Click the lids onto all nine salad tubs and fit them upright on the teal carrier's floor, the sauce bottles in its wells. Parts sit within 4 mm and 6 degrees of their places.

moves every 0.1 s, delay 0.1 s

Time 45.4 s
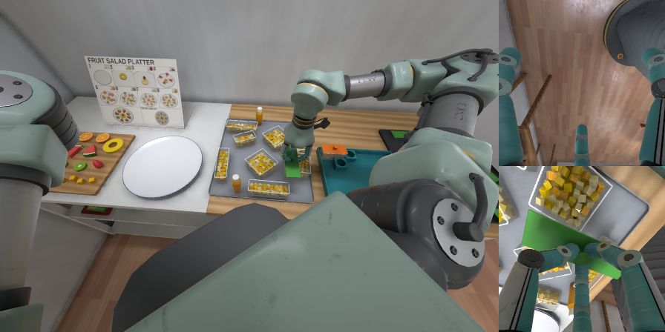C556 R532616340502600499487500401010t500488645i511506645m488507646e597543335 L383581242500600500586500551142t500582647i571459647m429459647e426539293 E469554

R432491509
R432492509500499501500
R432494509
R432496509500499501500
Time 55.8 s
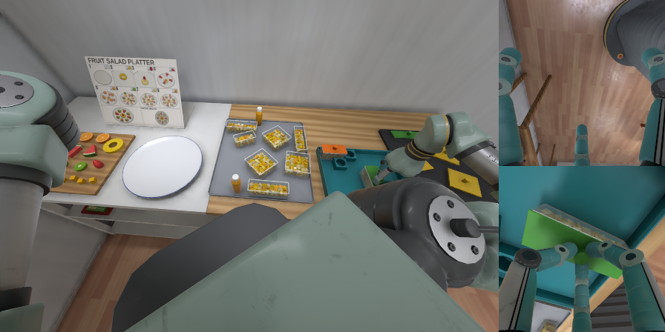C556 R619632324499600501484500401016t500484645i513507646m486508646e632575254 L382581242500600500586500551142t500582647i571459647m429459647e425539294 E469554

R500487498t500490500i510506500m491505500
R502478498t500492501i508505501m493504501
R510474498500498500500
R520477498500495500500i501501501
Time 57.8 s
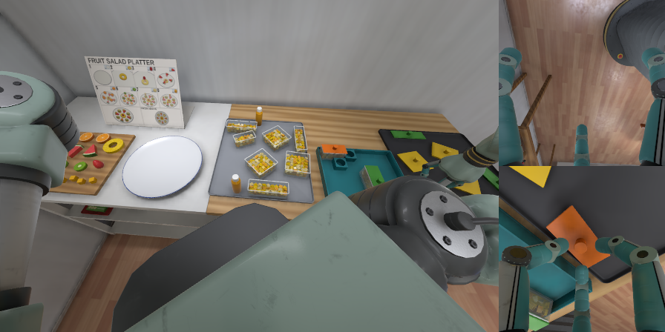C556 R664637320500600500521500402037t500474646i523514647m477513646e634568257 L382581242500600500586500551142t500582647i571459647m429459647e425539294 E469554

R499512499t500505500i496497500m504498500
R499516499t500505500i495497500m504498500
R499513499t500505500i495497500m504498500
R499508499t500505500i495497500m504497500
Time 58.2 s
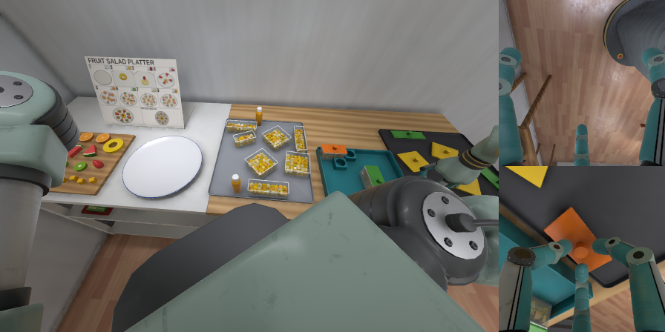C556 R664641320500600500521500402028t500479646i519511647m481511647e633570258 L382581242500600500586500551142t500582647i571459647m429459647e425539294 E469554

Rt500505500i495497500m504497500
Rt500505500i495497500m504497500
Rt500505500i495497500m505498500
Rt500499500i495497500m505498500
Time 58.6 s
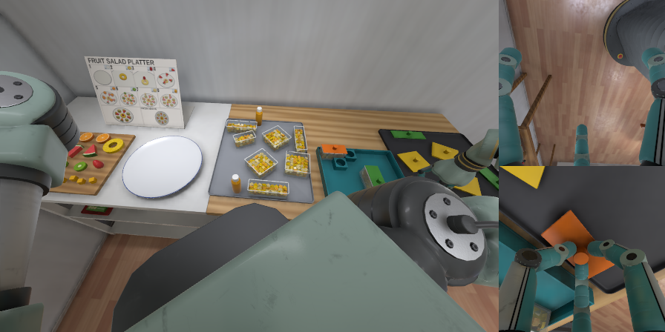C556 R664643321500600500521500402017t500484647i514508647m485508647e633571258 L382581242500600500586500551142t500582647i571459647m429459647e425539294 E469554

Rt500499500i495497500m500500499
Rt500509496i490494494m510494494
Rt500518491i481490487m519489487
Rt500523487i475486480m527485481
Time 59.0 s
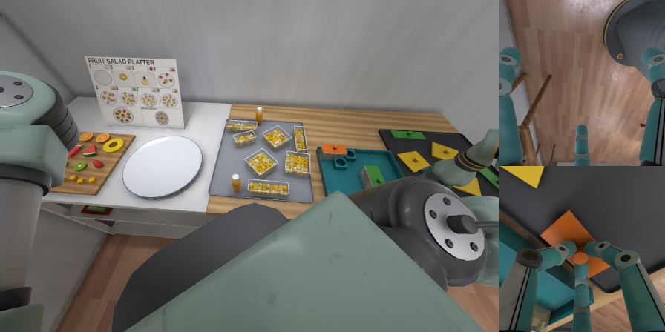C556 R664643321500600500521500402012t500486647i510505647m486508646e633571258 L382581242500600500586500551142t500582647i571459647m429459647e425539294 E469554

R500497499i477487482
R499486499
R497474499m525484483e502488498
R488465503500502500500e502486497
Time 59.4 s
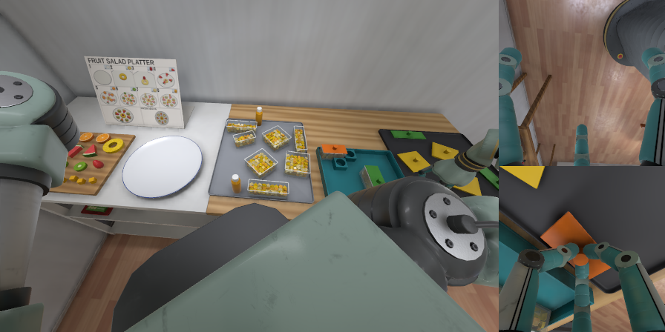C556 R664641320500600500521500402010t500487646i509505646m487508646e634569258 L382581242500600500586500551142t500582647i571459647m429459647e425539294 E469554

R478464507500504500500
R462468513500507500500
R451471517500509500500
R443474520500511500500
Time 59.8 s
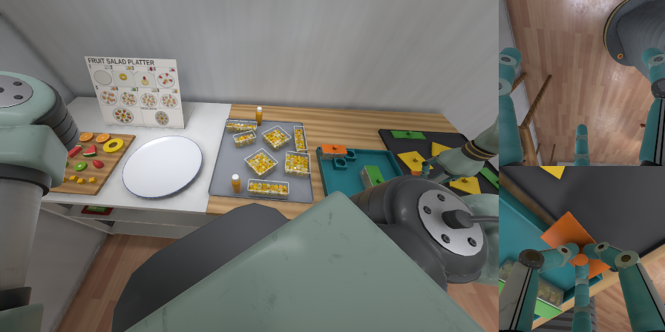C556 R655629324500600500516500401010t500487646i509505646m487508646e634564257 L382581242500600500586500551142t500582647i571459647m429459647e425539294 E469554

R441476521500511500500e501497517
R440481521500511500500e500502520
R438486521500511501500e499505526
R438491521500512501500m524483482e497508532
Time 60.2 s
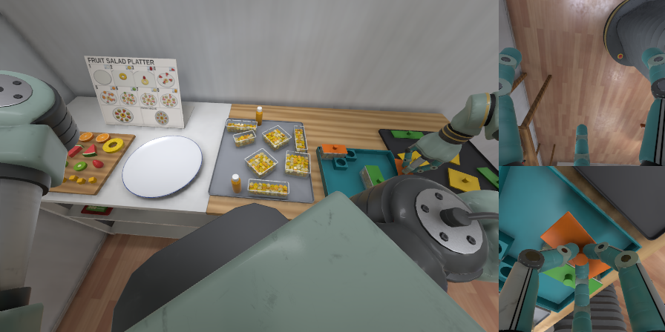C556 R635621332501600500502500400010t500487646i509505646m487508646e635564263 L382581242500600500586500551142t500582647i571459647m429459647e425539294 E469554

R437496521500512501500e496509536
R437498522500512500500e495508539
R437499522500511500500e493507543
R437498522500511500500
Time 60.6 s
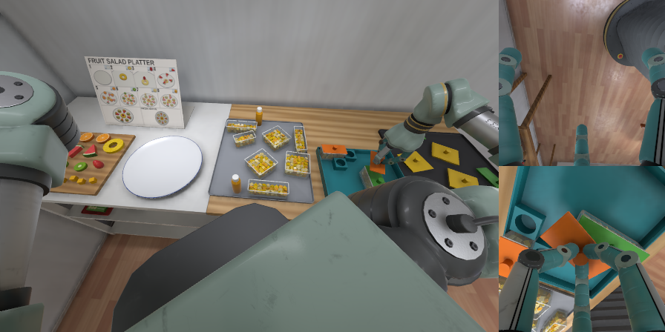C556 R616621339501600500490500401010t500487646i509505646m487508646e634566271 L382581242500600500586500551142t500582647i571459647m429459647e425539294 E469554

R437498522500512501500
R437498521500512501500
R437498521500512501500
R437498521500512500500
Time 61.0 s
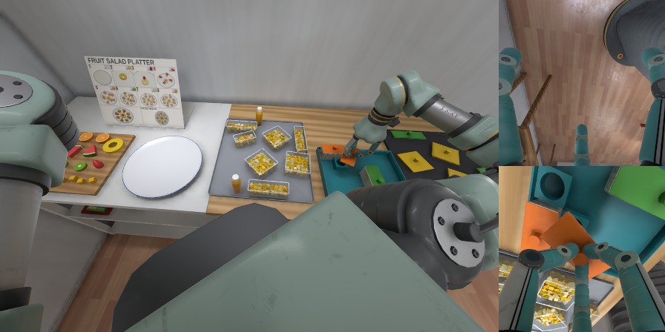C556 R594621348501600499476499403010t500487646i509505646m487508646e630566288 L382581242500600500586500551142t500582647i571459647m429459647e425539294 E469554

R437498522500512500500
R437498522500512500500
R437499522500512501500
R437500521500512501500
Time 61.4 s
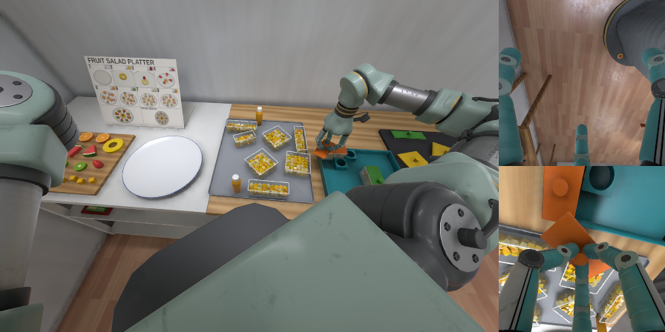C556 R572621356501600499462499407010t500487646i509505646m487508646e622558308 L383581242500600500586500551142t500582647i571459647m429459647e425539293 E469554

R437501521500512501500m523482482
R436501521501512501500e449481550
R436501522501512501500
R436501522500512501500
